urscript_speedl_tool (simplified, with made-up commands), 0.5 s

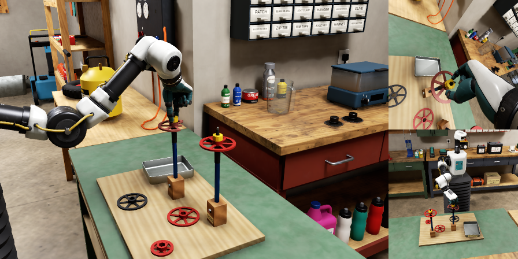R -68 345 1035, 0 100 -1, 25 1 97, 21, tips 15 22 124, 15 72 126, 6 44 68, -10 41 61, -22 40 55. Base. Camera 650, 0 35 94, 100 1 0

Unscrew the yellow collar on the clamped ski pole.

speedl(in_tool([0.000, 0.000, 0.002, 0.00, 0.01, 1.81]), a=5)
rq_move(203)
set_thumb([0.000, 0.000, 0.000])
set_index([0.000, -0.002, 0.000])
set_middle([0.000, -0.001, 0.009])
set_ring([0.000, 0.000, 0.005])
set_little([-0.001, 0.000, 0.002])
set_base([0.000, 0.000, 0.000])
